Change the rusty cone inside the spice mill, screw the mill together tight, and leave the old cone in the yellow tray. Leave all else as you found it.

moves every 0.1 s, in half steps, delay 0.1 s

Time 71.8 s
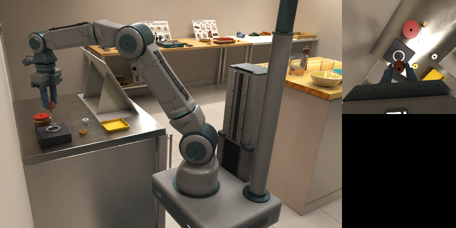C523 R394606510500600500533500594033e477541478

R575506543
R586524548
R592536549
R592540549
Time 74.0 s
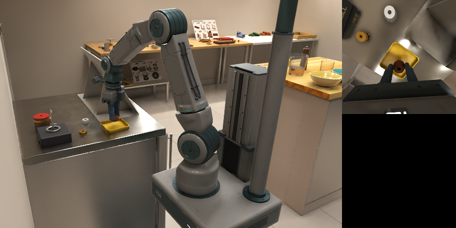C523 R447634539500600500533500594033e500531484

R498536499
R500530500
R500520500
R500508500
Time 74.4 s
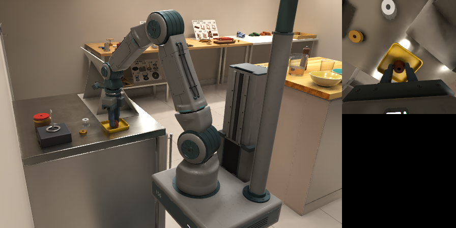C523 R447641539500600499533501594033e497532486

hold
hold
R500502500500498500511
hold
hold
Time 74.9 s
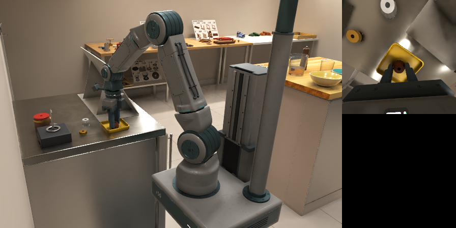C523 R447641539500600500533500595044e497532486

hold
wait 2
R500476500
R496454499502506501500
R481442493502536501500
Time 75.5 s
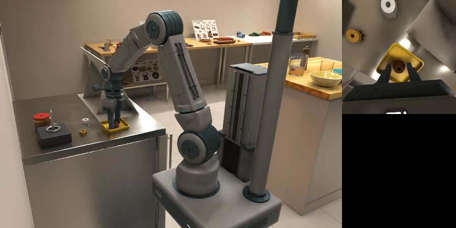C523 R447640539500600499532501595044e498532486

R461450485502570499500
R434464485502596499500
R417480491504608499504
R408496507504614501500
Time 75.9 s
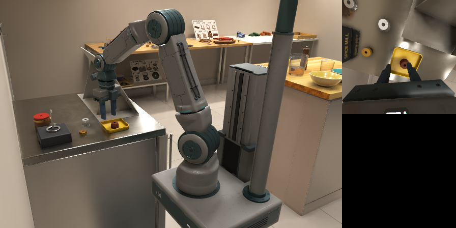C523 R437629536501600502575498567044e494533481

R410504522505616504500
R421512537505614504500
R431516545505606504500
R450520544505586504500
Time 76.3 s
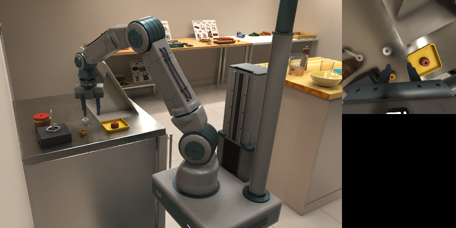C523 R420630541503600504600497493048e477542483

R467520536505564504500
R485514523503540503500
R493510510501524502500
R497506503
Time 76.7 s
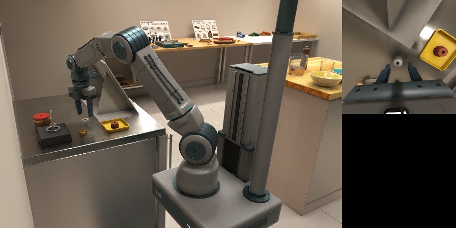C523 R414634548504600506589499455048e471546484

hold
hold
hold
hold
R500514500
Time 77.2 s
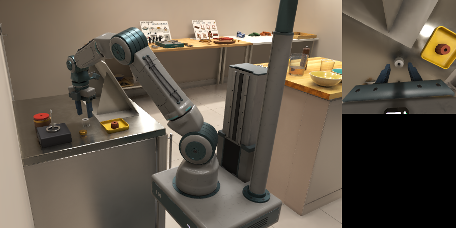C523 R414635548503600506587500451048e470547485

R499528502
R499536502
R500530500
R500520500
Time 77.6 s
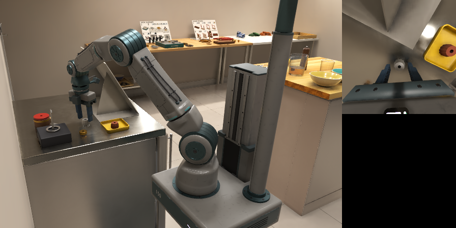C523 R414640548503600506587500451048e469548485

R500512500
R500506500
hold
hold
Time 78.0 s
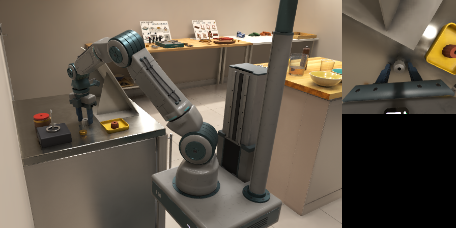C523 R414642548503600506587500451048e468549486

R500500500500500500460
R500500500500500500460
R500500500500500500468
hold
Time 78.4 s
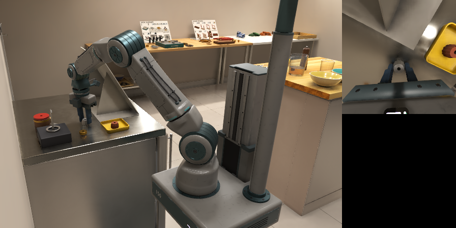C523 R414642548503600506587500451032e468549486

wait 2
R497480495500486500500
R493456488500470500500
R484430470498446499500
R476420454496428499500
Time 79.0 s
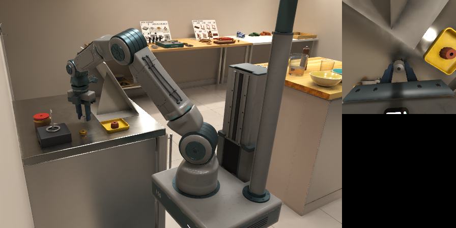C523 R412635546502600506595500470032e471546484

R469416441498418499500
R466418436498416499500
R466420432498414499500
R464424431499414502500e525482493
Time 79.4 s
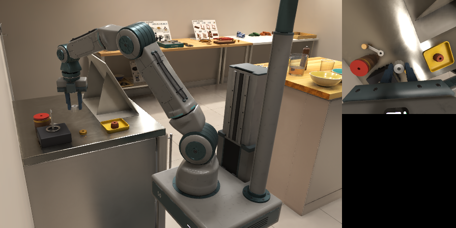C523 R405618533499600505596499528032e477541481

R462426429499414502500
R462426429501416502500
R462432431502420501500
R465440434502426501500
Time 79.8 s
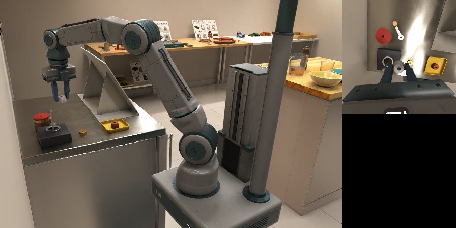C523 R398604519495600503564500577032e480539479

R472458446502440501500
R478474460501458502500
R488488476499474502500
R493496488500486500500
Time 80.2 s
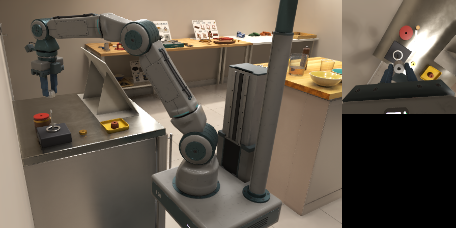C523 R393597510493600502535500594032e480539478

hold
hold
hold
hold
hold
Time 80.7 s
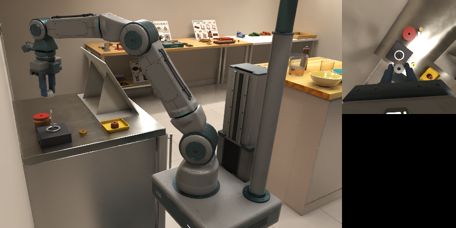C523 R393597510494600502533500594032e479539478

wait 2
R500516500
R500534500
R500552500
R500556500
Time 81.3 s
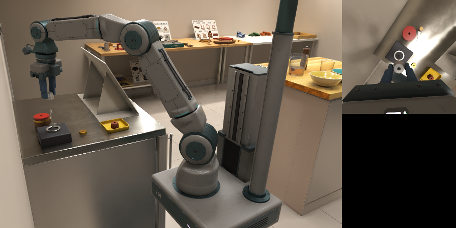C523 R393602510494600502533500594032e479539478

R500548500
R500532500
R500518500
R502512501
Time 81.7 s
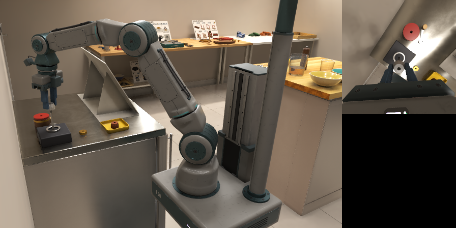C523 R392611510494600502533500594032e478540478

hold
hold
R500498500
hold
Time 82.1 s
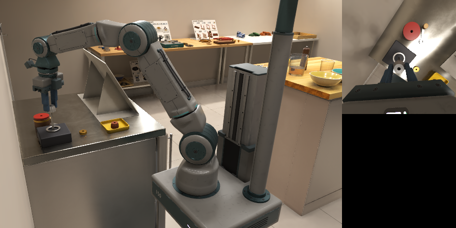C523 R393612510494600502533500594032e478540478

hold
R500520500
R500544500
R501570498
R501578498
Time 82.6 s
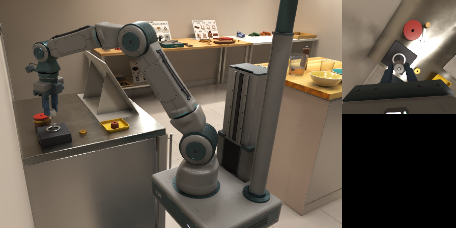C523 R392618510494600502533500594032e477540478

R501570498
R500550500
R500528500
R502514501
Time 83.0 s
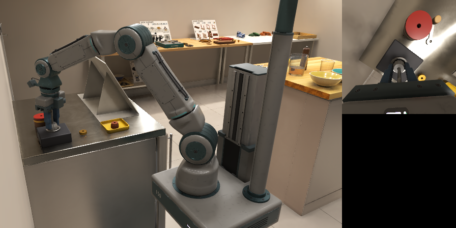C523 R393631510494600502533500594032e474542479

R500504500
hold
R500502500
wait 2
R500502500500500500516
hold
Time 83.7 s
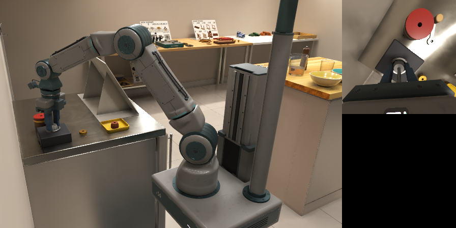C523 R393632510494600502533500594032e474543479

hold
hold
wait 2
R502480501
R502456501
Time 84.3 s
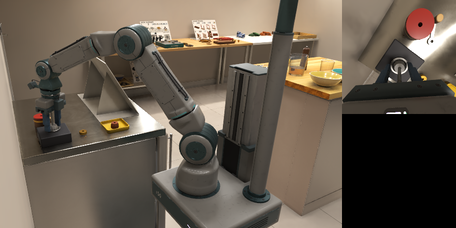C523 R393632509494600502533500594048e474543479

R500422500
R499406502
R494408507500506500500
R487430515498514499500
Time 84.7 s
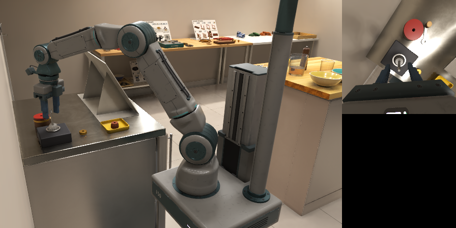C523 R393616510494600502533500594048e477540478

R470468533497524497500
R454502551497532495500
R445528561497536495500
R445540559497538497532
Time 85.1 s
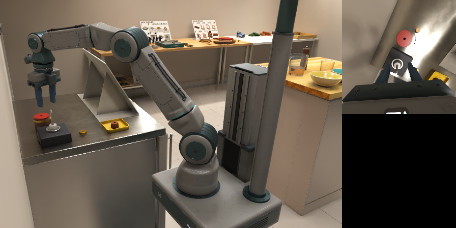C523 R384611519497600501552501585048e467549482

R449544554497536497500
R455546549497534497500
R466542538499528498500
R478534525501520498500
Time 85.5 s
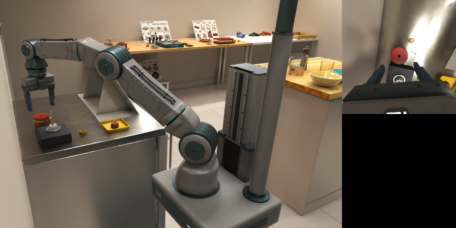C523 R376619528499600500570501572080e457561488

R488520511500512500500
R494514505500506500500
hold
R500502500500502500500
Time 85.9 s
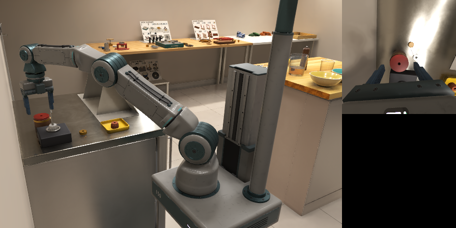C523 R374624530500600500575500566080e453568491

hold
hold
hold
R502522501
R502544501
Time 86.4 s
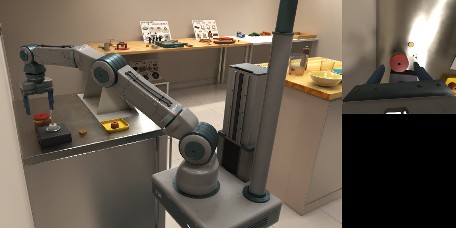C523 R374624530500600500575500566080e453568491

R501558498
R499556498
R501542498
R500524500
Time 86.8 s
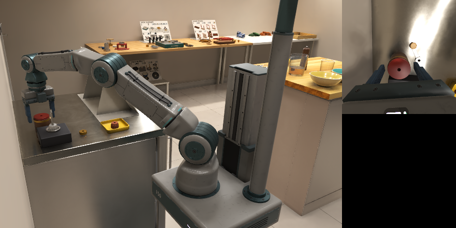C523 R374635530500600500575500566080e453568491

hold
R500502500
R500500500500500500460
R500500500500500500460
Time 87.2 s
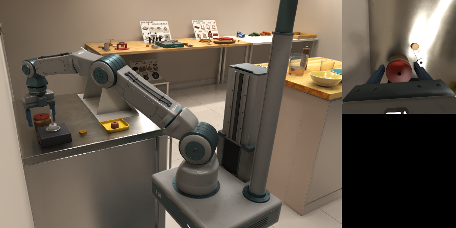C523 R374637530500600500575500566080e452568491

R500500500500500500460
R500500500500500500490
R500500500500500500490
R500500500500500500490
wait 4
R502478501500498500500
R502454501500494500500
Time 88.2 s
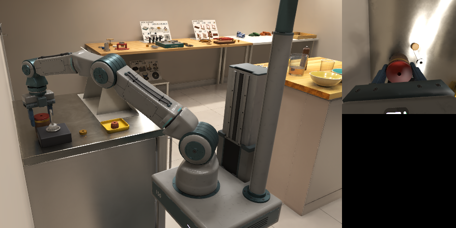C523 R374637530500600500575500566061e452569491

R506422495500484500500
R509406490500474500500
R518396480500470500500
R527400470500468500500
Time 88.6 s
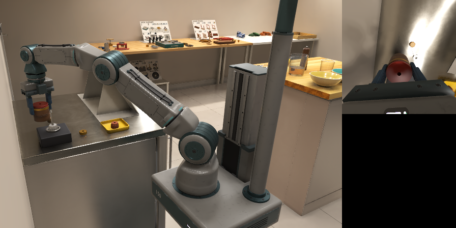C523 R375621529500600500566500575061e454566491

R540410455501468498500
R549422445501468498500
R556442437500468500500
R558460438500470500500
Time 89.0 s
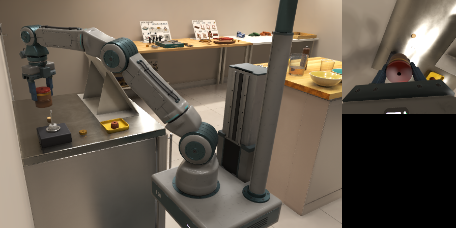C523 R385602518500600500545500589061e466550483

R548484447501478498500
R534498462501484498500
R518508480500490500500
R509508492e513492504
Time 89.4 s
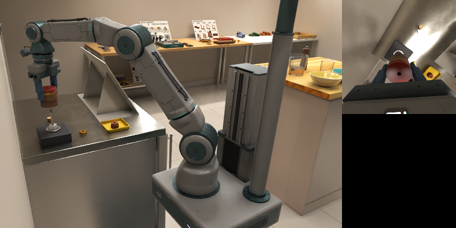C523 R392601510500600500533500594061e475542478

Re504498507
R500502500
hold
hold
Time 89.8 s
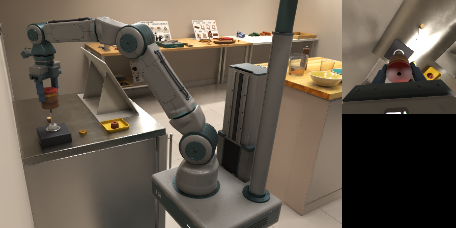C523 R393602510500600500533500594061e476542479

hold
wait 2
R501520498
R501542498
R500562500
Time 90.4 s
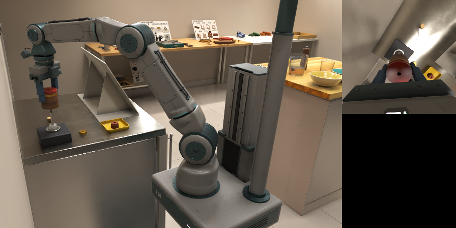C523 R393604509500600500533500594061e476542479

R500568500
R500558500
R498540499
R500524500
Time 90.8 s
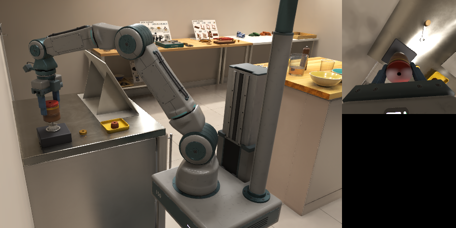C523 R393616509500600500533500594061e475542479

R500516500
R500506500
hold
hold
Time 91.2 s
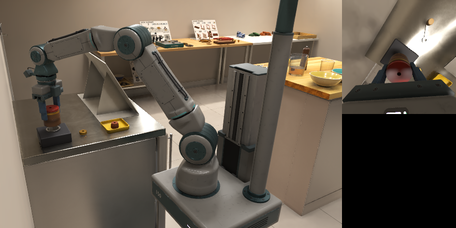C523 R393619510500600500533500594061e474543479

hold
R500500500
R500508500
R500520500
R500530500
R501530498
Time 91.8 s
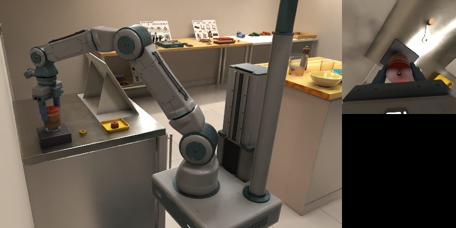C523 R393621510500600500533500594061e474543479

R502522499
R500514500
hold
R500502500
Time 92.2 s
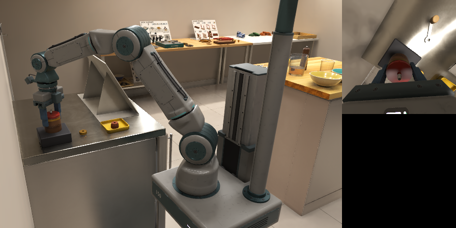C523 R393626509500600500533500594061e473544479

hold
hold
R500502500500498500519
hold
hold
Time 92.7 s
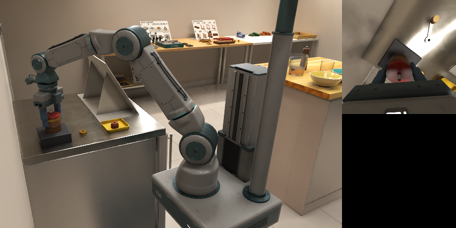C523 R393626509500600500533500595078e473544480

hold
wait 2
R500476500
R500450500
R502422501500502500500
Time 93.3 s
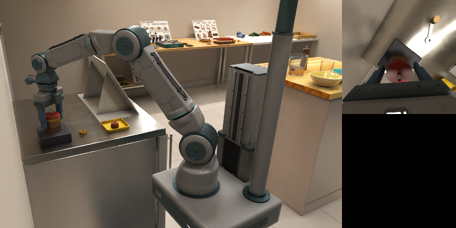C523 R393625509500600500532500595080e473544480

R500412506
R495426532500504500500
R490456562501506498500
R487498590499508498500
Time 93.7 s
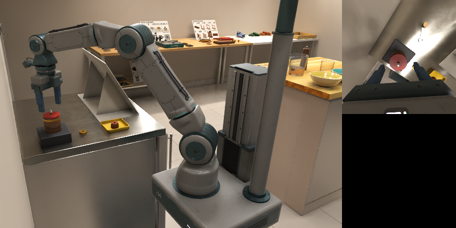C523 R392609511499600500534500594080e475542480

R486530600500508500462
R487558596500508500500
R487574582500508500500
R488588563500508500500
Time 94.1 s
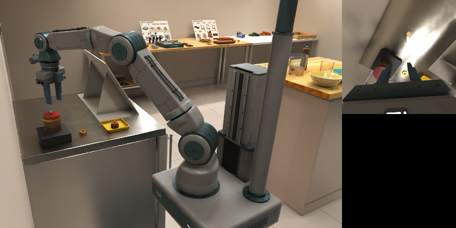C523 R390615532501600500539500592042e466553491

R493590546502508501500
R497578526
R499558512499504502500
R499534504
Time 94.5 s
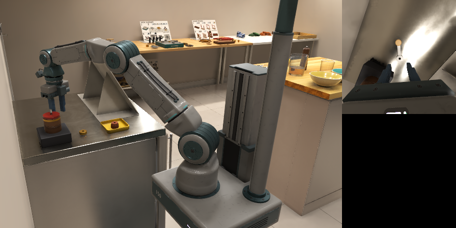C523 R388631540501600500543500590042e463558495

R501518502500502500500
R500506500
hold
hold
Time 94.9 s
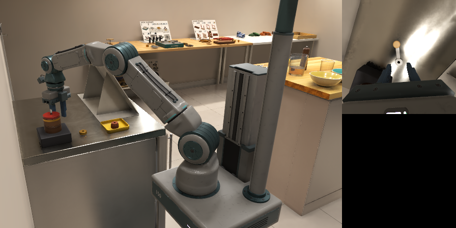C523 R388636541500600500545500589042e462559495

hold
R500500500
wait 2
R500516500
R500532500
R501540498500498500500
R501534498
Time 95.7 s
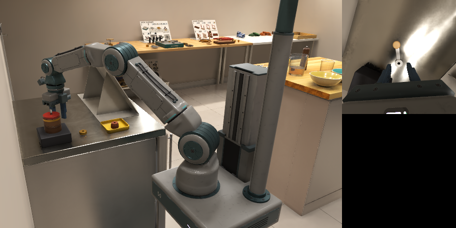C523 R388640541500600500545500589042e461560496

R501524498
R500514500
R500506500
hold
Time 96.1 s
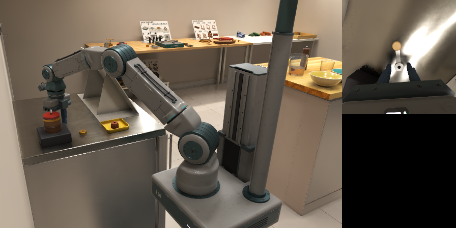C523 R388644541500600500544500590042e460561496

R500500500500500500460
R500500500500500500460
R500500500500500500469
hold
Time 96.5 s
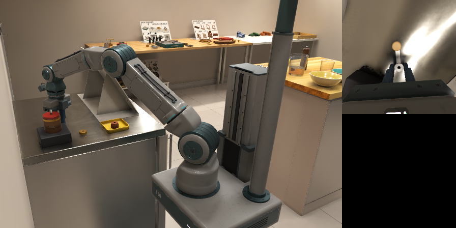C523 R388644541500600500544500590025e460561496

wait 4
R500478500
R501452496500502500500
R504424478
R508412459500504500500
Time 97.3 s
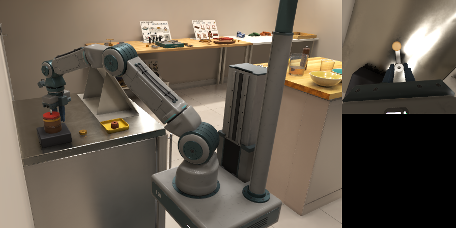C523 R388636539500600500545500589025e462558494

R508406444500506500500
R510410436500506500500
R512414431500506500500
R512416429500506500500
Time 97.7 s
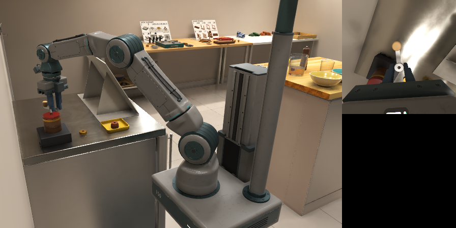C523 R390620529500600500548500588025e467551488

R510422428500506500500
R509432432498506499500
R508448442
R508466457500502500500
